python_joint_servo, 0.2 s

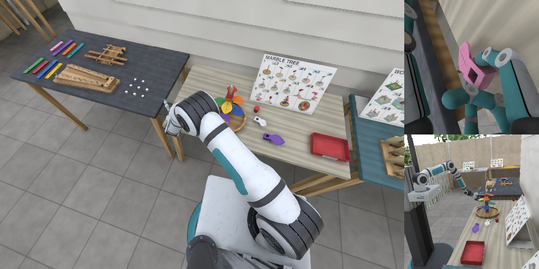R joints -53 70 85 -127 36 12, 589 507 776, 78 25 -58, -62 42 -66, 85, tips 0 -106 138, 23 -9 147, -12 -17 93, -15 19 147, -97 -32 140. Torso joints 721. Camera 6 206 1649, 47 11 -88, 23 -97 0
arm.servo_j([-0.925, 1.223, 1.478, -2.223, 0.635, 0.202])
arm.gripper.move(0.085)
arm.move_thumb(0.000, -0.106, 0.138)
arm.move_index(0.023, -0.009, 0.147)
arm.move_middle(-0.012, -0.017, 0.093)
arm.move_ring(-0.015, 0.019, 0.147)
arm.move_little(-0.097, -0.032, 0.140)
torso.move(0.721)

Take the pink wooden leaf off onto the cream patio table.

arm.servo_j([-0.925, 1.288, 1.427, -2.238, 0.646, 0.221])
arm.gripper.move(0.070)
arm.move_index(0.010, -0.001, 0.140)
arm.move_ring(-0.003, 0.008, 0.140)
